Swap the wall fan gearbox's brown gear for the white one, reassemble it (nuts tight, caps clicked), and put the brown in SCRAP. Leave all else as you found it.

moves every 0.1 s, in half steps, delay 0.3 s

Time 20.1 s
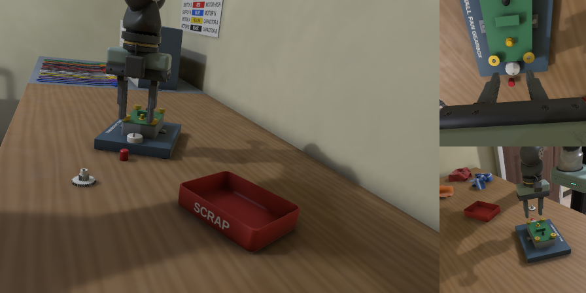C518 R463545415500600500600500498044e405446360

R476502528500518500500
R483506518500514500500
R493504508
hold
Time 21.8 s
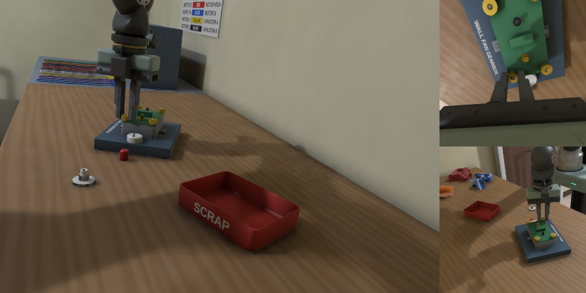C518 R457549422500600500598500480017e401448365

R500502500499384502500
R500502500500384500500
R500502500500384500500e534500476
R502502501500384500500
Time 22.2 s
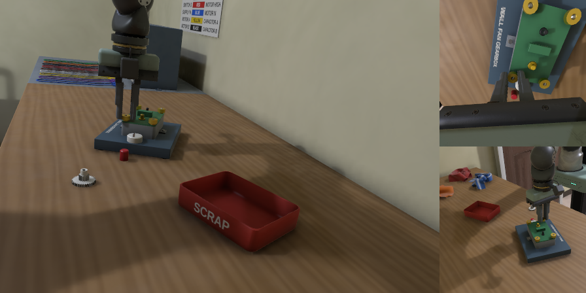C518 R457549422500600500592500539016e405448362

R502502501500382500500
R502504501500382500500
R502504501499384502500
R502504501499384502500
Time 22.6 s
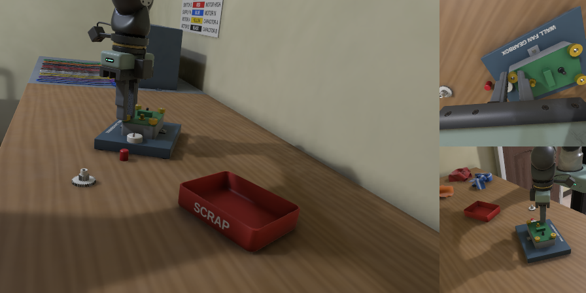C518 R457549422500600500528500596016e411447357

R502504501500382500500
R502504501500382500500
R502504501500384500500
R501504503500384500500
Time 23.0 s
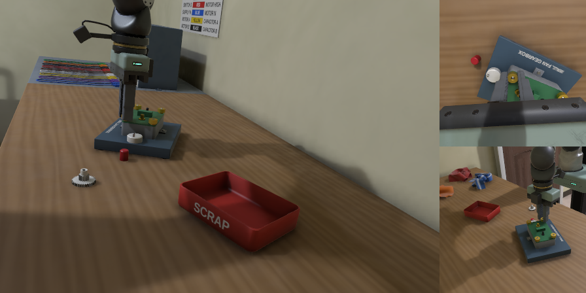C518 R457549422500600500442500582016e417448352

R501504503502382501500
R501504503502382501500
R499504502500384500500e533518478
R499504502500384500500
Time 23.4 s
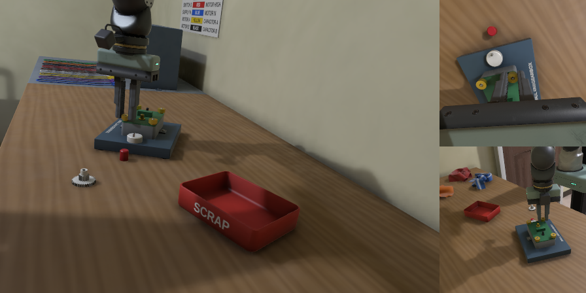C518 R457549422500600499400500506016e423450348

R499504502500382500500
R499504502500382500500
R499504502499384502500
R500504500499384502500
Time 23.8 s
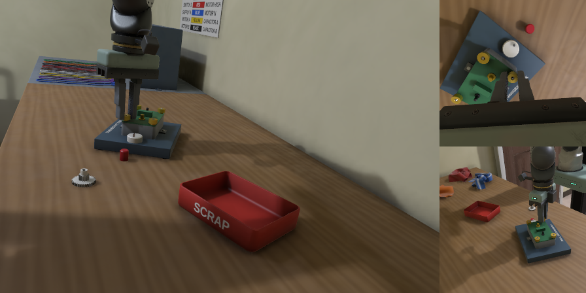C518 R457549422500600500433500426016e430454344

R500504500501390503500
R500504500502432501500
R500504500500478500500
R500504500500496500500
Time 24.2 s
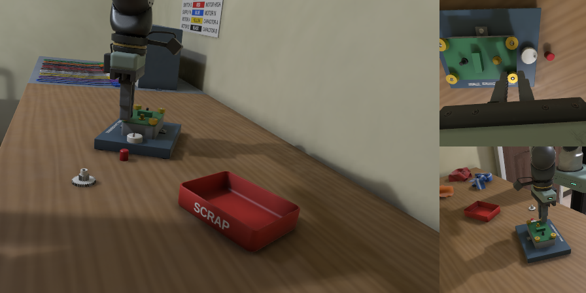C518 R457549422501600500517500401016e435458341

hold
R500500500
hold
hold
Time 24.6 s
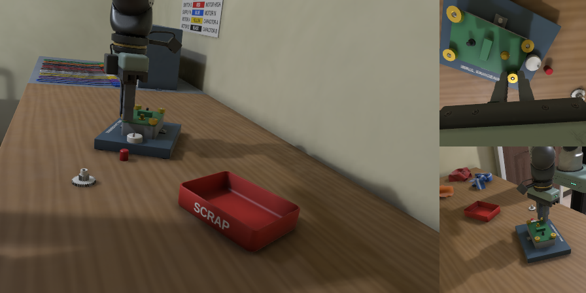C518 R457549422500600500545500411016e437459339

hold
R500500500500500500511
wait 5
R500500500500504500500
R500502500500540500500
R500504500500584500500
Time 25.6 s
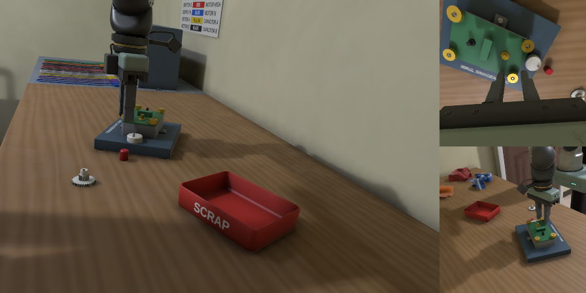C518 R457549422500600500545500411027e437459339

R500502500500606500500
R500500500500612500500
R499500502500612500500
R500500500500612500500
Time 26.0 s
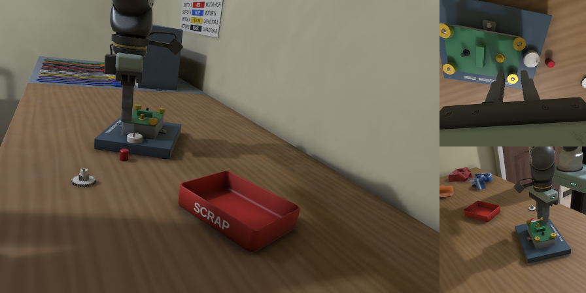C518 R457549422500600500514500401027e435458341

R500500500500612500500
R500500500500612500500
R500500500500612500500e478490514
R501498498500612500500
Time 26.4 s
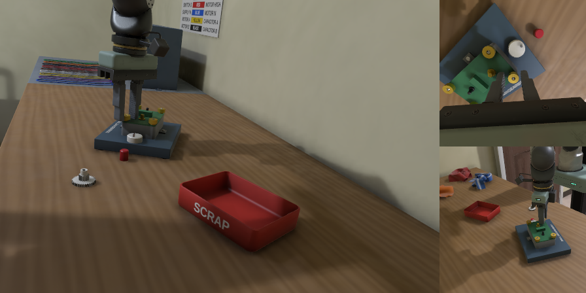C518 R457549422500600500433500425027e429453345

R500500500500612500500
R497500501500612500500
R500500500500612500500
R500500500500612500500
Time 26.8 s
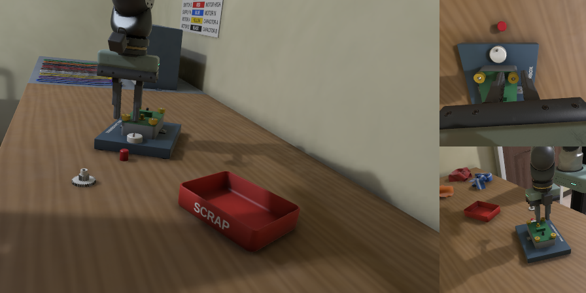C518 R457549422500600500400500503027e424450348

R500500500500612500500
R500500500500612500500
R500500500500612500500
R500500500500612500500
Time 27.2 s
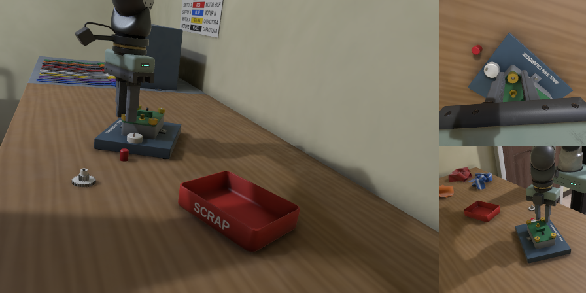C518 R457549422500600500438500579027e417448353

R500500500500612500500
R500500500500614500500
R500500500500614500500
R500500500500612500500
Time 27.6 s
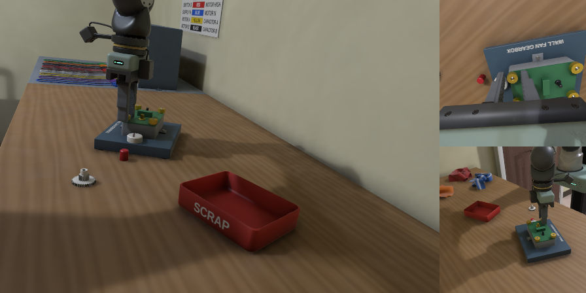C518 R457549422500600500521500598027e411448357

R500500500500610500500e480500516
R500500500500608500500
R501500498500574500500
hold
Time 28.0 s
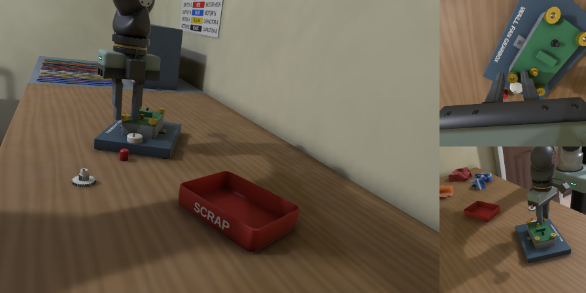C518 R457549422500600500589500546027e405448362

R500500500500504500500
hold
R500502500500500500473
hold
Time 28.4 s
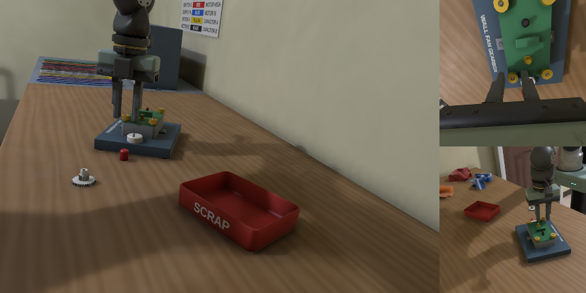C518 R457549422499600500600501494027e402448364

R500500500
hold
R500500500501496498500
R500500500501458498500
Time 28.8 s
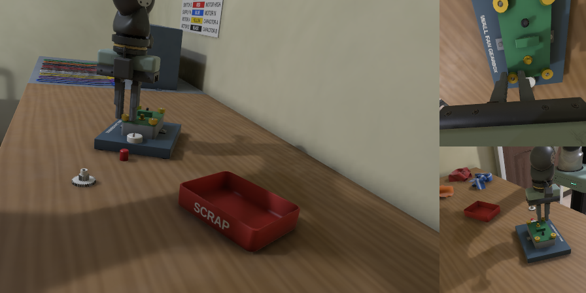C518 R457549422499600500600501493017e402448364

R500500500498412499500
R500500500500390500500
R500500500500386500500
R500500500500386500500
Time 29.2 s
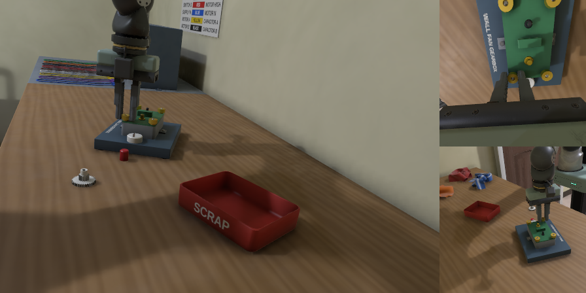C518 R457549422500600500600500507017e403448363

R500500500500384500500
R500500500499384502500
R502500501499384502500
R502500501500384500500
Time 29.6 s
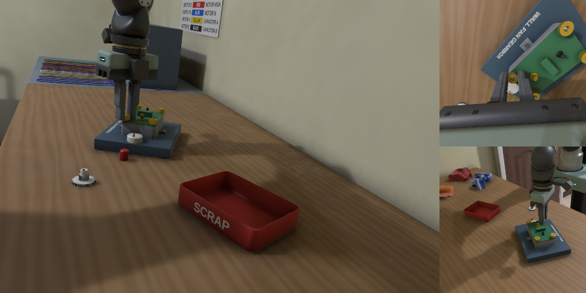C518 R457549422500600500559500581017e408447359

R502500501500386500500
R502500501500386500500e531508477
R502500501500384500500
R502500501502384501500
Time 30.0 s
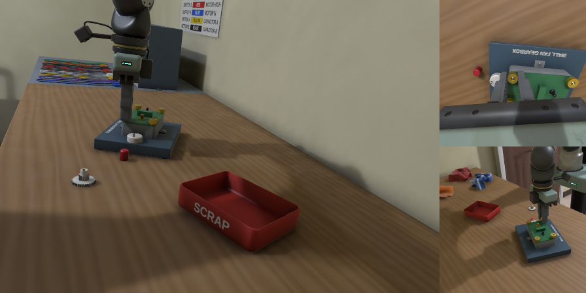C518 R457549422500600500472500596017e414448355

R502500501502386501500
R502500501500386500500
R500500500500384500500
R500502500500384500500
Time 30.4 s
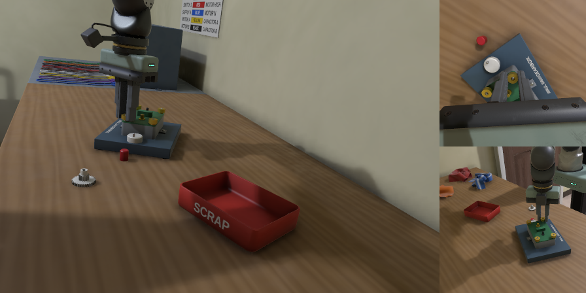C518 R457549422500600500408500539017e421449350

R500502500500386500500
R500502500500386500500
R500502500500384500500e532522479
R500502500499384502500
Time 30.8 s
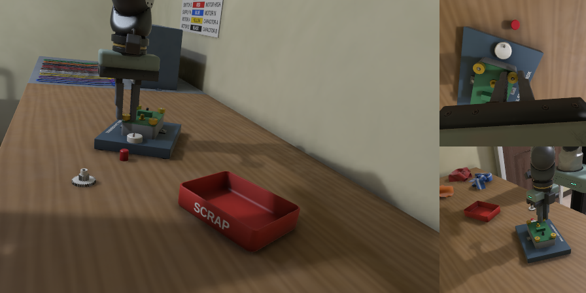C518 R457549422500600500412500452017e427452346

R500502500499388502511
R500502500500426500500
R500502500500472500500
hold
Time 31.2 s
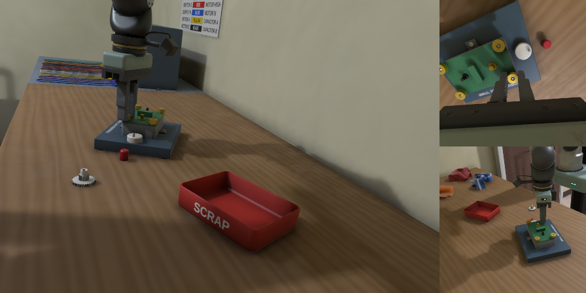C518 R457549422500600500482500402017e433456342

R500500500500504500500
R500500500500542500500
R500500500500588500500
R499498502500610500500
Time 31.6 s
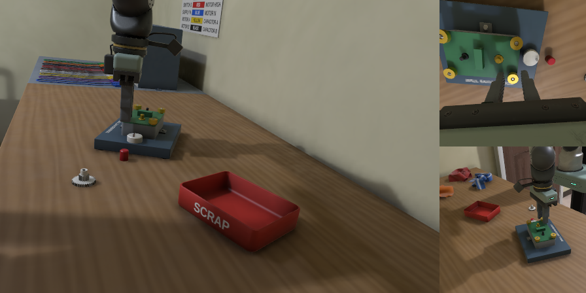C518 R457549422500600500516500401028e435458341

R500500500500614500500
R500500500500614500500
R500500500500616500500
R500500500500616500500
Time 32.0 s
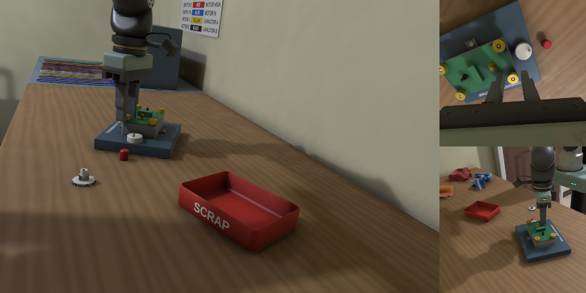C518 R457549422500600500461500408028e432455343

R500500500500614500500e478488516
R500500500500616500500
R500500500500616500500
R498500499500614500500
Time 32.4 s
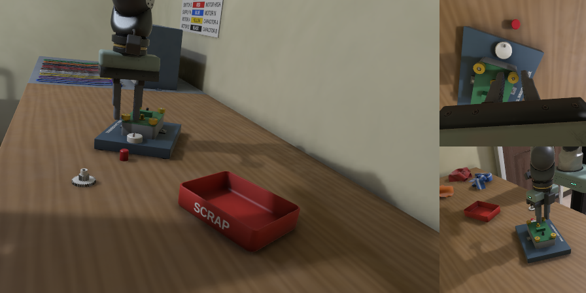C518 R457549422500600500404500473028e425451347

R500498500500614500500
R500500500500616500500
R500500500500616500500
R500500500500614500500
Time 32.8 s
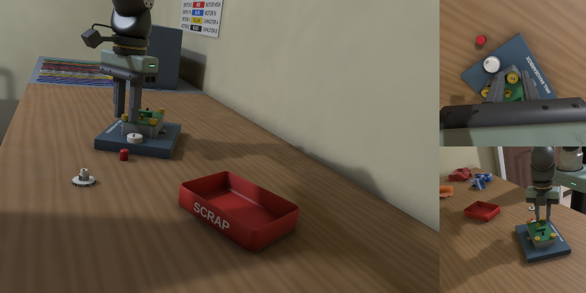C518 R457549422500600500419500558028e419449351

R500500500500614500500
R500500500500616500500
R500500500500616500500
R500500500500614500500e480502516
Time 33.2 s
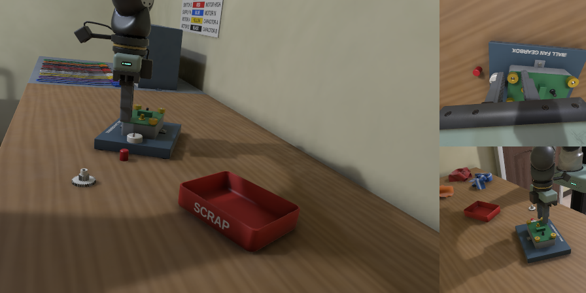C518 R457549422500600500495500600028e413447356

R500500500500614500500
R500500500500616500500
R497500501500612500500
R500500500500574500500
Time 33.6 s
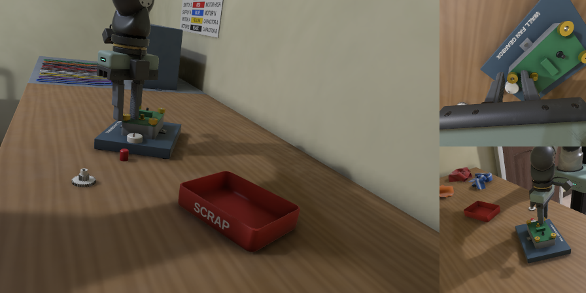C518 R457549422500600500575500566028e407447360

R500500500500528500500
hold
hold
R500500500500498500473
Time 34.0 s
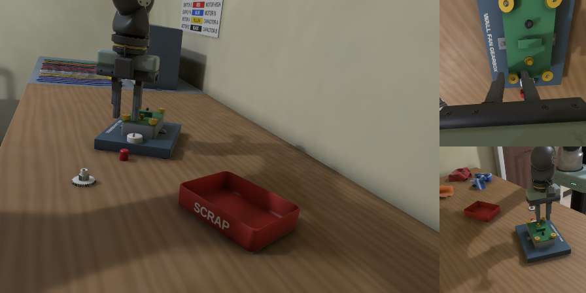C518 R457549422500600500600500496028e402448364

hold
hold
hold
R500500500500482500500
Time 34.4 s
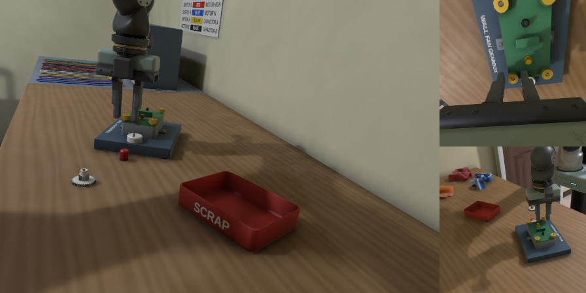C518 R457549422500600500600500494017e402448364

R500500500500436500500
R500500500500398500500
R501500498500386500500
R500500500500386500500
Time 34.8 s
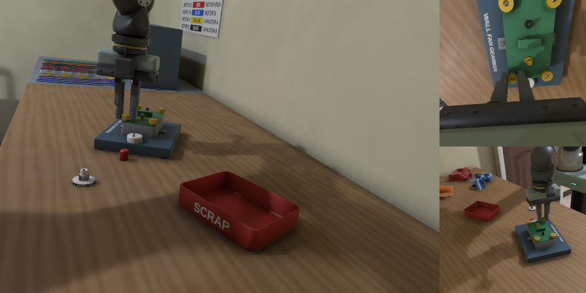C518 R457549422500600500600500507016e402448364

R500500500500386500500
R502500501500384500500
R502500501500384500500
R502500501500386500500
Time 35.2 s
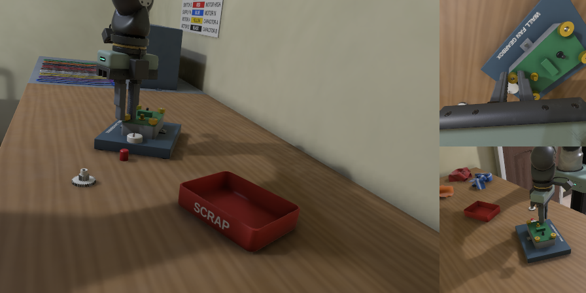C518 R457549422500600500567500574016e408447360

R502502501500386500500
R502502501500384500500
R502502501499384502500e536510476
R502502501499384502500
